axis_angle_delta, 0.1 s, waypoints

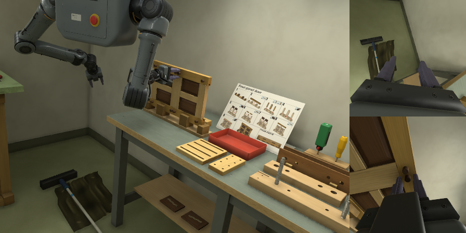R 471 -154 1106, 95 -30 0, -1 -4 100, 28. L 454 394 930, 57 23 -79, 68 -67 30, 58. Base. Camera -1011 -869 1452, 85 40 -34, 46 -88 12

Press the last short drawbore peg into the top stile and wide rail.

right position: -3.0 0.9 0.5; rotation: 0.05 0.98 -0.18 0.8
left position: 0.0 0.0 0.0; rotation: 0.84 -0.53 -0.09 0.4
base: 0.0 0.0 0.0
